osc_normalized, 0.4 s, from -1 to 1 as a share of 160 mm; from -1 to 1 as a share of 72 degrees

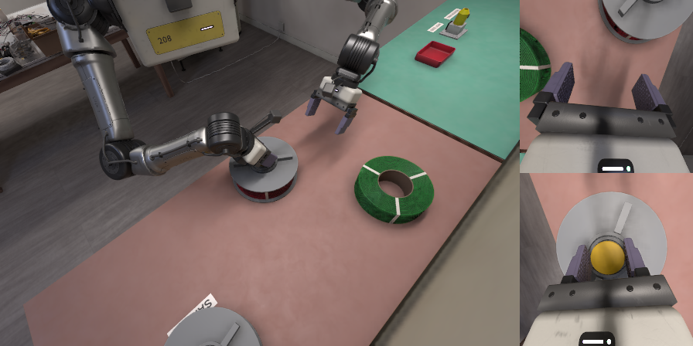R 431 77 99, -13 53 -83, 97 24 0, 51. L 428 267 140, 17 -46 -87, -94 -34 0, 94. Base. Camera 842 -57 632, -55 15 -82, 38 92 -8

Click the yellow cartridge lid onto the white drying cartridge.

[0.000, 0.002, 0.042, 0.000, 0.000, 0.000, 0.15, 0.000, 0.000, 0.000, 0.000, 0.000, 0.000, -0.99, 0.000, 0.000, 0.000]
